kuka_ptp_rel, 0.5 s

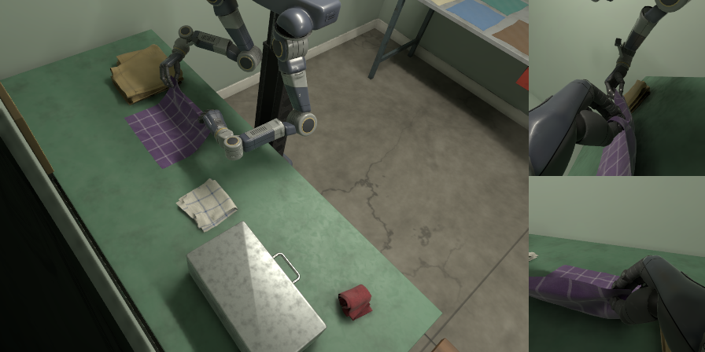R joints 71 -29 -11 117 63 -90 -52, 336 -188 912, 30 62 -73, 94 -5 35, 0, tips 15 47 121, 21 56 125, 4 56 124, -12 53 122, -27 54 109. L joints 79 26 -87 86 106 -92 -104, 339 80 913, 0 -69 -73, 27 70 -66, 0, tips 14 -49 121, 19 -57 126, 4 -55 125, -13 -50 122, -27 -52 109. Torso joints 636. Base. Camera 946 981 2041, -44 -40 -80, -76 64 10

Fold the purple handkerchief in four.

R: PTP_REL {A1 0.42, A2 -3.04, A3 6.27, A4 -2.37, A5 3.10, A6 -3.13, A7 -8.34}
L: PTP_REL {A1 12.40, A2 -2.54, A3 -10.36, A4 3.35, A5 -4.88, A6 -0.69, A7 -0.04}
